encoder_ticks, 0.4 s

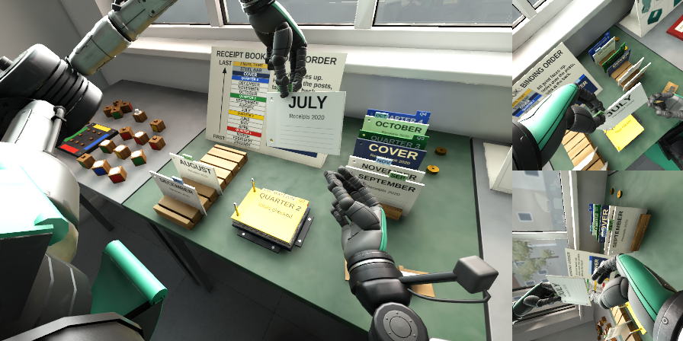R joints 74 26 -104 122 -36 -64 -132, 432 142 939, 37 85 37, 83 -13 -54, 19, tips 15 30 124, 24 64 125, 7 64 126, -10 40 66, -21 39 60. L joints 105 65 -71 96 98 -95 33, 498 279 1038, -41 -19 -89, -91 10 40, 0, tips 17 -39 124, 24 -54 125, 8 -52 125, -11 -43 56, -22 -41 51. Torso joints 191. Base. Head 38 36. Camera 152 54 1240, 52 50 -70, 60 -79 -12
2888,2347,868,3438,1637,1318,548,19,15,30,124,24,64,125,7,64,126,-10,40,66,-21,39,60,3243,2791,1242,3139,3165,966,2423,0,17,-39,124,24,-54,125,8,-52,125,-11,-43,56,-22,-41,51,191,0,0,2048,2480,2454

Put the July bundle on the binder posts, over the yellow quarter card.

2899,2372,856,3407,1505,1360,595,20,15,30,124,24,63,125,7,64,126,-10,40,66,-21,39,60,3243,2792,1242,3139,3165,966,2423,0,17,-61,115,22,-45,121,6,-42,120,-11,-43,55,-22,-41,51,191,0,0,2048,2480,2454
